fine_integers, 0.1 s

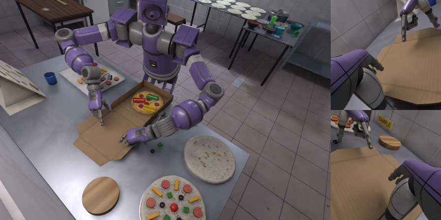R 496 -58 50, -5 27 -96, 92 39 5, 72, tips 15 -13 123, 15 106 123, 6 43 74, -10 41 66. L 573 150 52, -4 -20 -98, -47 87 -16, 72, tips 16 13 123, 15 -105 124, 6 -43 74, -10 -40 66. Base. Camera 959 380 759, -67 -18 -72, -38 92 12
49596,-5834,4966,-16144,-24497,-2869,7230,1543,-1262,12265,1491,10592,12337,631,4344,7423,-979,4054,6578,57300,15019,5159,7311,-29506,2898,7188,1580,1259,12288,1549,-10545,12370,625,-4313,7447,-990,-4025,6613,0,0,0

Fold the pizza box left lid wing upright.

49919,-4064,4826,-18700,-21796,-3338,7239,1544,-1219,12284,1564,10507,12323,632,4360,7415,-977,4054,6587,58142,14888,5375,9546,-28493,3375,7160,1557,1219,12334,1506,-10577,12397,627,-4315,7458,-977,-4020,6625,0,-5,0
